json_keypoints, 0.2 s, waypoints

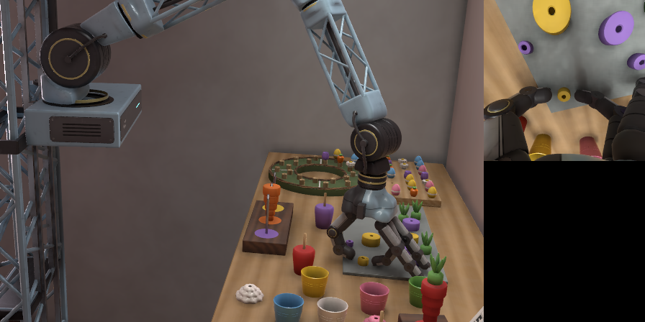R 718 -188 16, 0 0 -100, 88 -48 0, 38, tips 0 -33 158, 30 125 157, 0 28 160, -30 125 157. Base. Camera 416 -1494 636, 2 96 -29, 100 -1 3
{"arm": {"points": [718.1, -187.8, 136.3, 692.4, -173.8, 16.4, 743.0, -201.6, 16.2], "thumb": [0.0, -33.5, 157.6], "index": [30.3, 124.7, 156.9], "middle": [0.0, 27.5, 160.1], "ring": [-30.3, 124.7, 157.0]}, "base": [0.0, 0.0, 0.000]}

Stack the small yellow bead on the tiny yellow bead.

{"arm": {"points": [717.0, -188.8, 132.9, 695.5, -176.8, 12.9, 738.5, -200.0, 12.8], "thumb": [0.0, -28.5, 157.6], "index": [30.3, 124.7, 157.0], "middle": [0.0, 22.6, 160.1], "ring": [-30.3, 124.5, 157.0]}, "base": [0.9, 0.0, 0.000]}
